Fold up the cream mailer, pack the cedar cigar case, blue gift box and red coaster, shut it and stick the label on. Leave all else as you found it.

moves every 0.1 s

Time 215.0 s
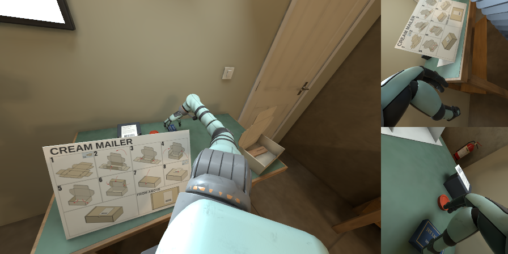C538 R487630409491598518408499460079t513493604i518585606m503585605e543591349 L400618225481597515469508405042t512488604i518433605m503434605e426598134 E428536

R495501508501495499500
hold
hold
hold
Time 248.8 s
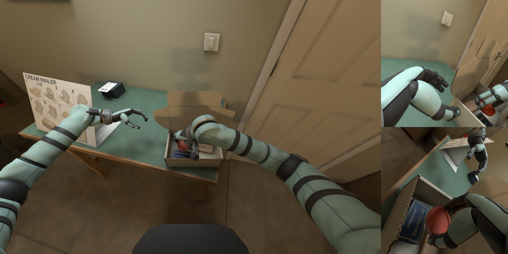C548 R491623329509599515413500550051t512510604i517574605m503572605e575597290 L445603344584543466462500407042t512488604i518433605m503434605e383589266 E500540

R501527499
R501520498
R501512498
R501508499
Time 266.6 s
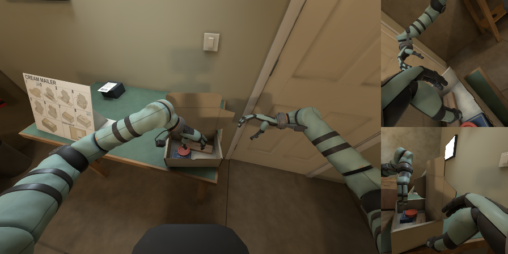C548 R556605336431565468439472574055t513505604i517573605m503573605e616590263 L502612319505600500400505498053t513493605i518428606m504428605e413587292 E500540

R504497516478514507500 L521501502501501502500e524501508
R504497517478514506500e496499508 L520502502501501502500e523500507
R502497519482512505500e491503511 L517507501500500502500
R499498523487510504500 L513514501500500501500
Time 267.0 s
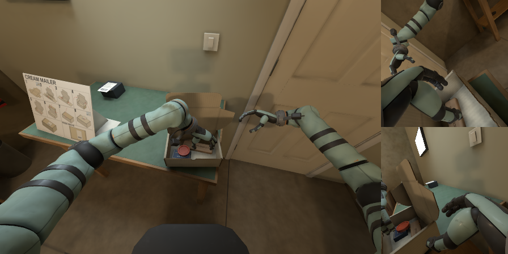C548 R557604344419546464457494590055t513505604i517573605m503573605e613589267 L511615321501600500400501499053t513493605i518428606m504428605e422587295 E500540

R496498529492506502500 L507525500
R493498533497502501500 L501533499
R490498531 L499533499
R488498527e471497528 L499530499
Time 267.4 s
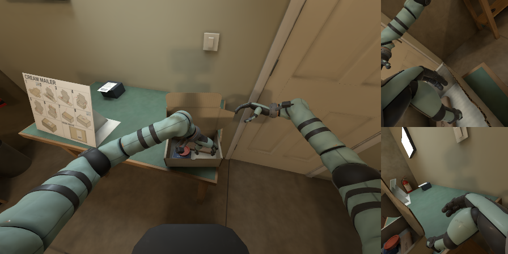C548 R555604358416541465462501592055t513505604i517573605m503573605e604587279 L513628321501600500400501500053t513493605i518428606m504428605e425595291 E500540

R486498517e476500520 L499521498
R483498508 L499512498
R482498503 L499508498
R482498500 L499506499
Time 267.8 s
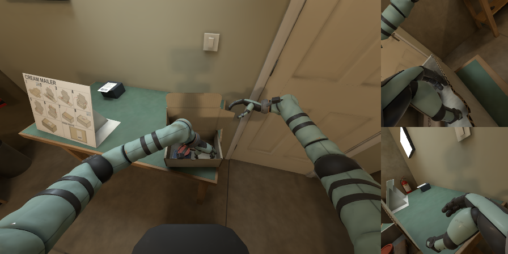C548 R549604364416541465462500592055t513505604i517573605m503573605e597588284 L513636321501600500400501500053t513493605i518428606m504428605e426599289 E500540

R482498500 L499505500
R482498501 L499505499
R486498500 L499504499
R491498499 L499502499
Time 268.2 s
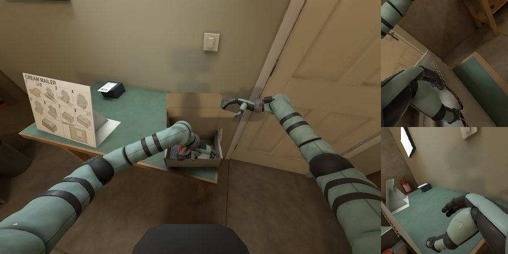C548 R542604364416541465462500592055t513505604i517573605m503573605e595589285 L513638321501600500400501500053t513493605i518428606m504428605e426600288 E500540

R495498499
hold
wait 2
L499500499
R498498498
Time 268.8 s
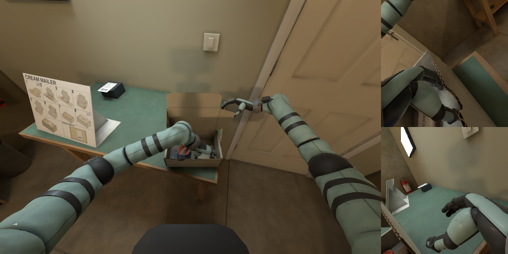C548 R541604364416541465462500593055t513505604i517573605m503573605e595589285 L513639321501600500400501500053t512493605i518428606m504428605e426600288 E500540

R497498498
hold
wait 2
L499501499t501500499
L499504499
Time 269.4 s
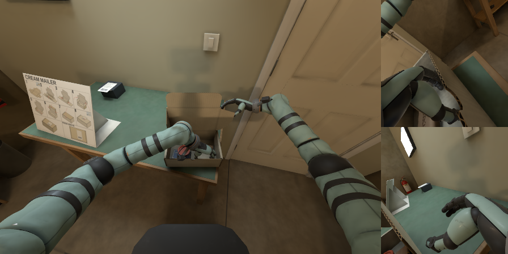C548 R540604364416541465462500593055t513505604i517573605m503573605e595589285 L513639321501600500400501500053t513493604i518428606m504428605e426600288 E500540

L499505499
L499506499t501499500
Lt501498501i499500500
Lm499500501
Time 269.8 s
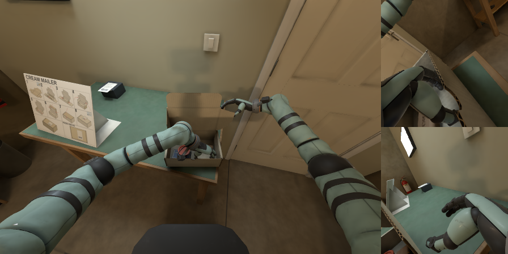C548 R540604365416542466462500593055t513505604i517573605m503573605e595589286 L514639322502600500400502500053t512494604i518428606m504428605e427600288 E500540

hold
hold
R498498492 Li500500499
R496497484500500499500 L498507499t501497500
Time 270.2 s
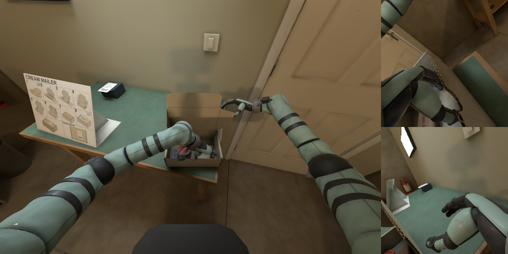C548 R540604363416541466462500593055t513505604i517573605m503573605e596590285 L514639321501600500400501500053t512494604i517429605m503429605e427600288 E500540

R495498480 Lt501497501
R494498478500501500500 L498507499500500500500t501496501
R493499478500502500500 Li500500501
R490500478500502500500
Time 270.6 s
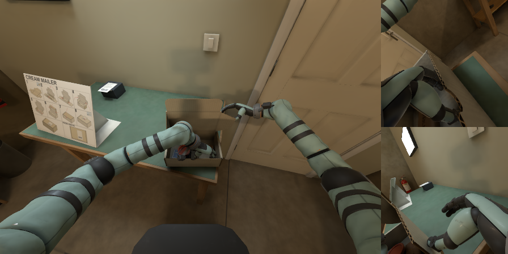C548 R538603354416543467464500593053t512507604i517573605m503573605e602593277 L513639322501600500400501500053t512494605i518428605m503429605e426600289 E500540

R486500480500503500500t500498501 Lm500499500
R482500483500505500500t501497501 Lt502496500
R479499489500509500500t502497501 Lt501496500i500502500m500500501
R477498494500513501500t503497500 Lt501493500i500505500m500502500
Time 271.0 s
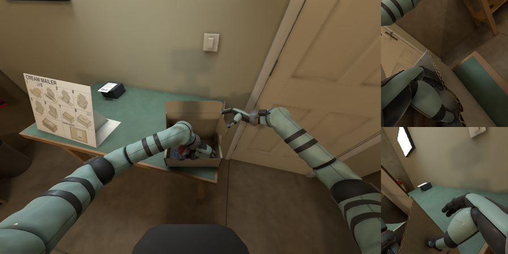C548 R531604348413543475472500596054t511507605i517573605m503573605e606596271 L513639322501600500400501500053t512494605i518428606m503429605e426600289 E500540

R476497500500513501500t503497500 Lt501492500i500506500
R477497506500510500500t503498500 Li500505500
R480497508500508500500 Lt501494500i500504500
R483498508500507500500t503500500 Lt501495500i500503500
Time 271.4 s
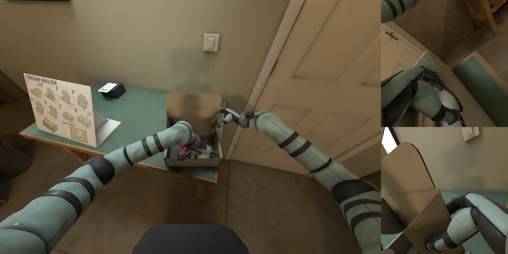C548 R522603350410543489488500599057t512503605i517573605m503573605e606595272 L513639322501600500400501500052t512494604i518429606m503430605e426600289 E500540

R489499505 Lt500496500i500502500m500499500
Rt502502500 Lt500497500i500501500
hold
Rt501503500 Lt500498500
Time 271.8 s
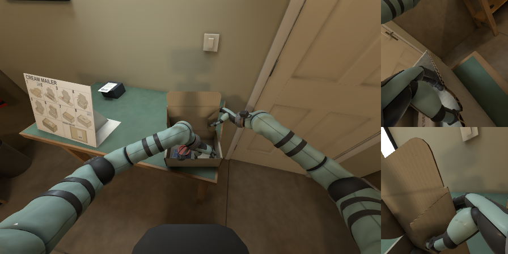C548 R519603351410543492491500600057t513503605i517573605m503573605e605595273 L513639322501600500400501500053t512494604i518429605m503430605e427600289 E500540

Rt500501500i500497500m500497500 Li500501500
R499499501t499500500i500495500m500495500
Ri500495500m500495500
Ri500495500m500495500 Lt500499500
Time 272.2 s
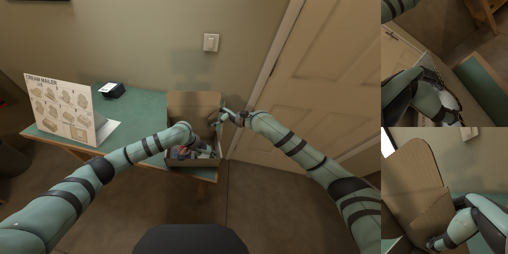C548 R519603351410543492491500600053t513503604i517569605m503569605e605595273 L513639322501600500400501500053t512494604i518429605m503430605e427600289 E500540

Ri500495500m500495500
Ri500495500m500495500
Ri500495500m500495500
Ri500495500m500495500
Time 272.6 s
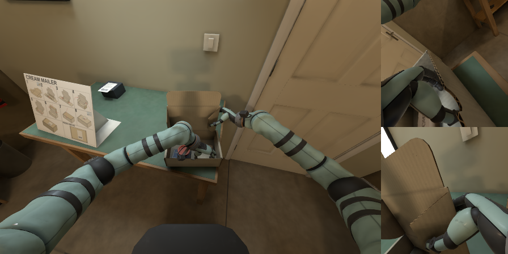C548 R519603351410543492491500600048t513503604i517563605m504563605e605595273 L514639322501600500400501500053t512494604i518429605m503430605e427600289 E500540

Ri500495500m500495500
Ri500495500m500495500 Li501500500
Ri500495500m500495500
Ri500495500m500495500
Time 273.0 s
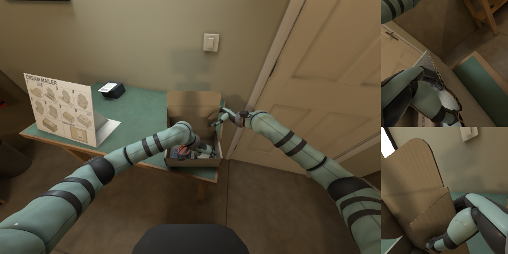C548 R519603351410543492491500600042t513503604i517557605m504557605e605595273 L513639322501600500400501500053t512494604i518429605m504430605e427600289 E500540

Ri500495500m500495500
Ri500495500m500495500
Ri500495500m500495500
Ri500495500m500495500
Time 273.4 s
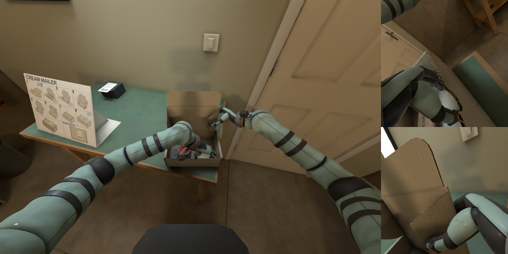C548 R519603351410543492491500600036t513503604i517551605m504551605e605595273 L513639322501600500400501500053t512494604i518429605m504430605e427600289 E500540

Ri500495500m500495500
Ri501500500m500495500
Rt500508500i500496498m500498499
Rt501522499i499489495m500496497
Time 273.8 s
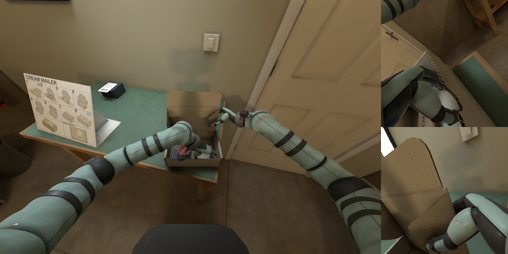C548 R519603351410543492491500600033t512502604i518548605m504547606e605595273 L513639322501600500400501500053t512494604i518429605m504430605e426600289 E500540

Rt502533495i499482492m500492495
Rt503532494i499481491m501490495 L499507499
Rt502526492i500482491m501490496
Ri499479490m501489497
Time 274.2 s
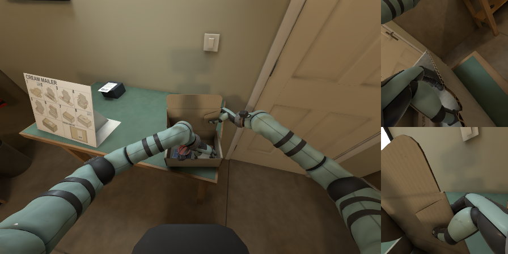C548 R519603351410543492491500600004t513524603i516539602m505540602e605595273 L514639322501600500400501500053t512494604i518429605m504429605e427600289 E500540

Rt501514495i498482492m500490498
R500499501t501512496i498485493m500492498
Rt501516495i498488493
Rt502521493i498488493
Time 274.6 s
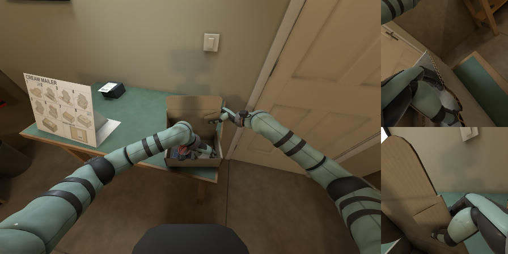C548 R519603352410543492491500600004t513519604i517535603m503536603e605595273 L514639322501600500400501500053t512494604i518429605m504430605e427600289 E500540

R500499500t501519495i498491495m501496498
R500499501500500501500t501518495
Rm501495497
hold
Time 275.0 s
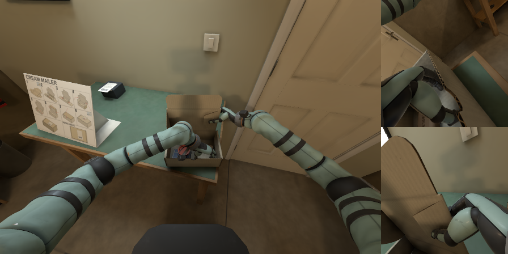C548 R519603352410542492491500600004t513520604i518535603m504536604e604595273 L514639322501600500400501500053t512494604i518429605m504430605e427600289 E500540

R499499500
hold
R499499501
Ri498491495m499494496
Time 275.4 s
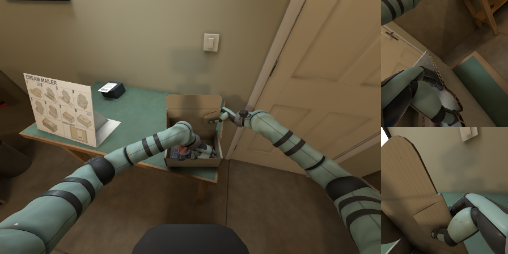C548 R519603352410542492491500600003t513520604i518535603m505536603e604595274 L514639322501600500400501500053t512495604i518429605m504430605e427600289 E500540

hold
hold
hold
Ri498492496
R500500501
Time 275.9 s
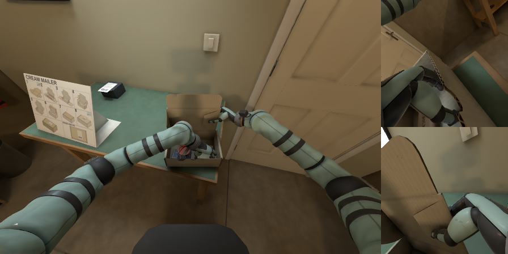C548 R519603352410542492491500600003t513520604i518535603m504536603e604595274 L514639322501600500400501500053t512495604i518429605m504430605e427600289 E500540

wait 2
Rt500521493i498491495m501493495
Rt501524492i497489494m501491494
Rt500520494i498491495m501493495
R499499499t500506499i500496499m500498499
R499499498t500499500i501500500m500501500
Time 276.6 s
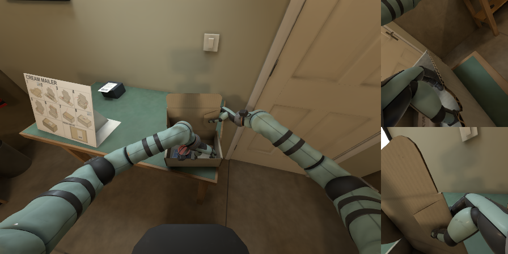C548 R519603353410542492491500600004t513520604i518536603m504536603e604595274 L514639322501600500400501500053t512494604i518429605m504430605e427600289 E500540

R500499497t500498500i501501500m500501500
R500499497t500499500i500502501m500502500 L498507499
R503499497500501499500t500498500i501503501m500503500
R505499496t500497499i501508501m500509501
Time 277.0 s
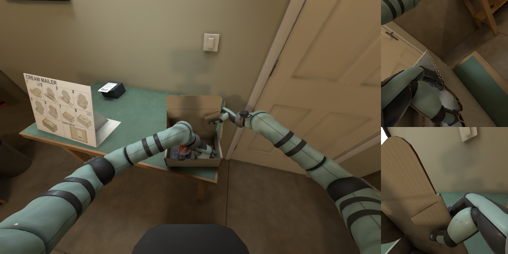C548 R520603351410542493492500600010t513515604i519537604m503539604e605595273 L514639322501600500400501500053t513494604i518429605m504430605e427600289 E500540

R507499495t500493500i500520501m499524503
R509498494t500488500i499530499m500527500
R511499492t500483500i496534495m500522500
R512499490t500482499i498524498m501518499
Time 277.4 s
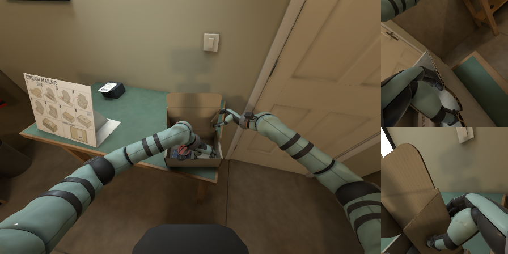C548 R524603349410543493492500600051t513503604i518567604m503565605e608595270 L514639322501600500400501500053t513494604i518429605m504429605e427600289 E500540

R514499490t500484498i499516501m500516500
R516499490t500492499i501512502m500517500
R522499491i501509501m500514500
R527499492t500501500
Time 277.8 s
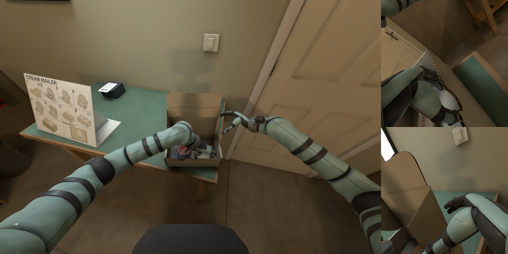C548 R530603345410543493492500600081t513488603i518586605m503583605e614593263 L514639322501600500400501500053t513494604i518429605m504429605e427600289 E500540

R526499494i500502500
R520499496
R510499497
R502499499
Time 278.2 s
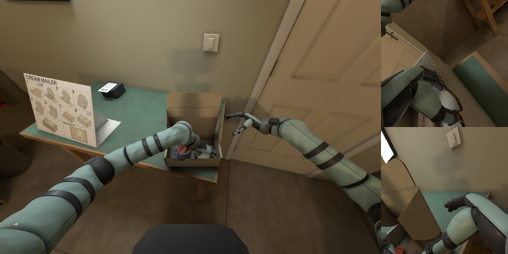C548 R541603342410543493492500600081t513490603i518589604m503589605e617592258 L513639322501600500400501500053t512494604i518429605m504430605e426600289 E500540

hold
hold
hold
hold
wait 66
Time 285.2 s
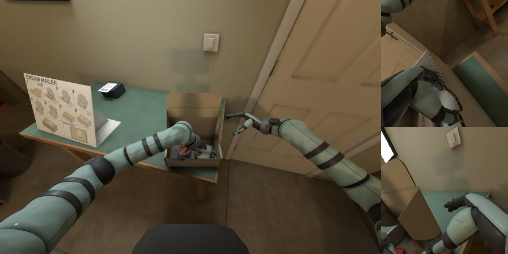C548 R541603343410543493492500600081t513489603i518588604m503589605e617592258 L514639322501600500400501500053t513494604i518429605m504430605e427600289 E500540

R504502501500497500500 L498499499t500496500i500503500m500502500
R509505502500493500500 L497490498t501485500i499510500m500506500
R514508503500488500500 L497478498t502475497i499517498m500510499
R519509503500485500500 L497468497t503468492i499521496m500513498
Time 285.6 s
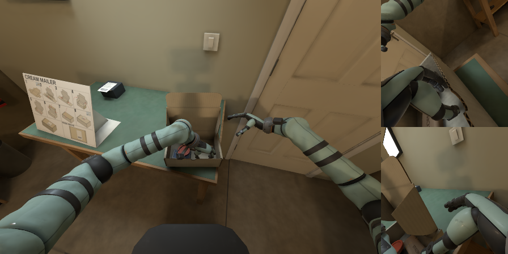C548 R545606343411543483482500598081t513489603i518588604m503589605e615594259 L513635321501600500400501500032t513481604i517438605m504435605e425598289 E500540

R520510503500484500500 L498463498t499506501i500496501m500499501
R513506502500490500500 L499475499
L499491499i501488502
hold
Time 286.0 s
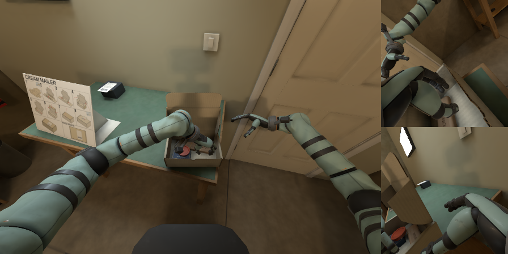C548 R551609344414542470467500594081t513489603i518588604m503589605e612595263 L512625321501600500400501500037t512484604i517436606m504435605e423592292 E500540

hold
R499498499500500500500 L499498499
hold
L499499499
